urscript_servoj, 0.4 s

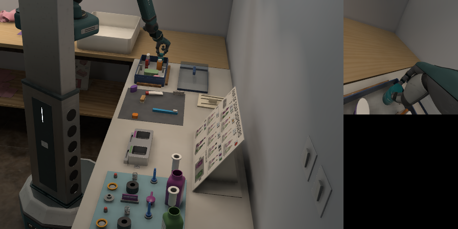R joints 12 73 84 -15 19, 684 -110 94, 9 18 -98, 89 -46 -1, 11, tips 16 28 124, 15 65 125, 7 45 62. Torso joints 838. Base. Camera -1257 -1331 1026, 75 43 -51, 54 -84 10
servoj([0.2143, 1.2697, 1.4654, -0.2605, 0.3298])
rq_move(225)
set_thumb([0.016, 0.028, 0.124])
set_index([0.015, 0.065, 0.125])
set_middle([0.007, 0.045, 0.062])
set_torso([0.838])
set_base([0.000, 0.000, 0.0000])

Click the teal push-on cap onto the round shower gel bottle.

servoj([0.2146, 1.2964, 1.4428, -0.2648, 0.3296])
rq_move(255)
set_thumb([0.017, 0.045, 0.119])
set_index([0.018, 0.047, 0.119])
